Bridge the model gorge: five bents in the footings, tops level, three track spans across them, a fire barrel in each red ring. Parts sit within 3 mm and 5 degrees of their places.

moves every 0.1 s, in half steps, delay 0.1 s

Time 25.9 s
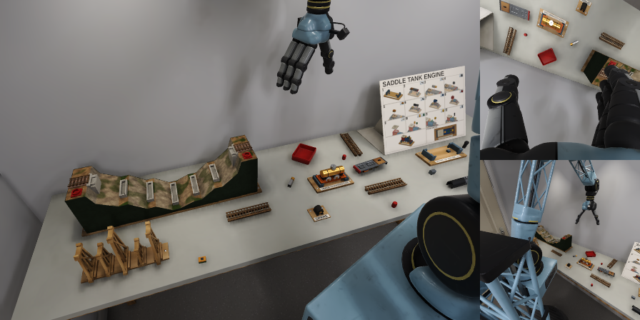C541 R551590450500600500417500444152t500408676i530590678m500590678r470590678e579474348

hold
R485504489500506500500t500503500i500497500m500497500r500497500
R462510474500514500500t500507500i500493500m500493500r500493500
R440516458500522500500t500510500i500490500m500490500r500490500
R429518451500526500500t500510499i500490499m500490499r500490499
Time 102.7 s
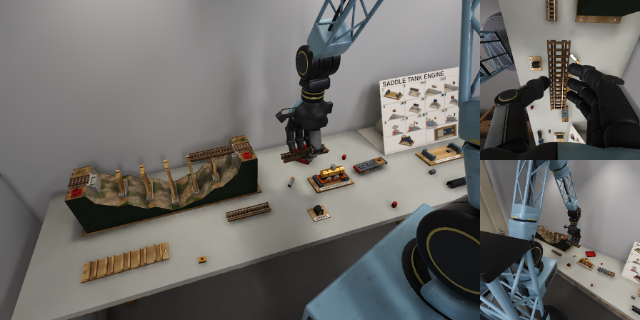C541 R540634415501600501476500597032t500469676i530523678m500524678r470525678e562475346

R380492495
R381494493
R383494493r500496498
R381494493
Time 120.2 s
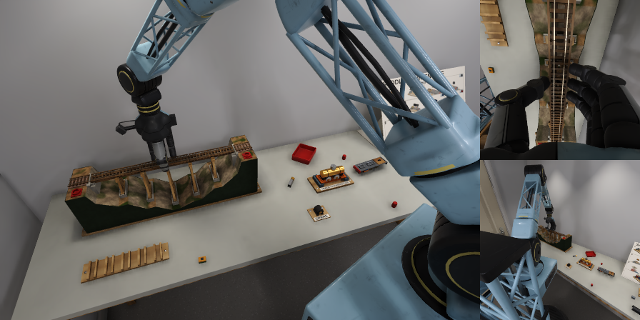C541 R433641416500600500474500596032t500469676i530524677m500524677r470524678e509506358

Rt500499500i500500501m500499500r500499500
Ri500501500m500501500r500501500
Rt500499500
Ri500501499m500501500r500502500
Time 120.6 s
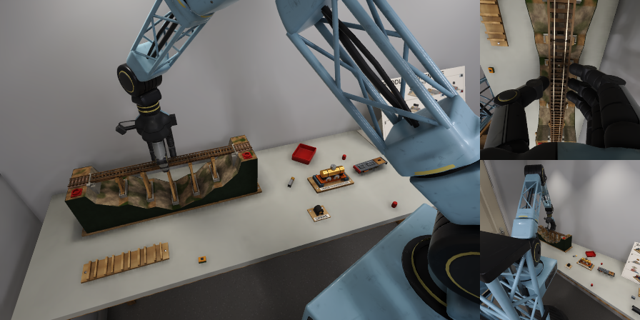C541 R433641416500600500474500596035t500467676i530525678m500525678r470525678e509506358

Rt500499500i500502500m500502500
Rt500495500i500505500m500506500r500505500
Rt500491500i500510500m500511500r500510500
Rt500493500i500509500
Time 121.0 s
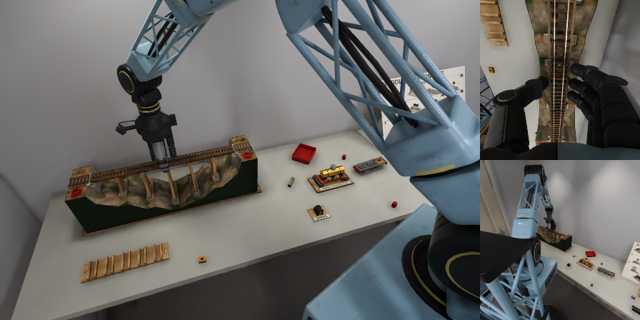C541 R433641416500600500474500596044t500463676i530530678m500531678r470530678e509506358

Rt500497500i500507500
Rt500501500
Rt500501500
hold
hold
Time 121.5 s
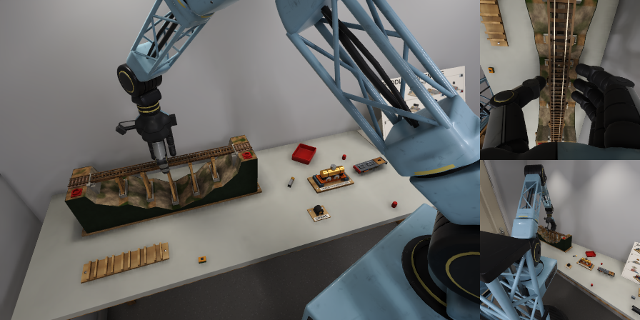C541 R433641416500600500474500596052t500461676i530536678m500537678r470536678e509506358

R500482500t500504500i500497500m500497500r500497500
R506464502t500507500i500494500m500493500r500493500
R529454513t500510500i500491500m500490500r500490500
R559460524t500505500i500496500m500495500r500495500
R587468537t500505500i500496500m500495500r500495500
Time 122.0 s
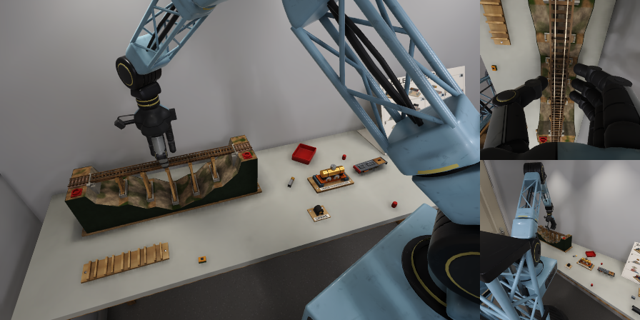C541 R437635418500600501474499597038t500468676i530530678m500529678r470529678e514501357

R603474540t500501499i500501500m500499500r500499500
R609480540t500504499i500499500m500498500r500498500
R610486538t500502500
R612494532t500499500i500501500m500501500r500501500
